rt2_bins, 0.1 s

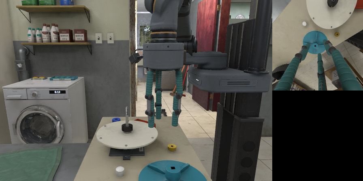R 367 465 162, 0 0 -100, 11 -99 0, 56. Camera 435 942 350, 0 -98 -22, -100 0 -1

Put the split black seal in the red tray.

0 138 114 133 128 128 128 143
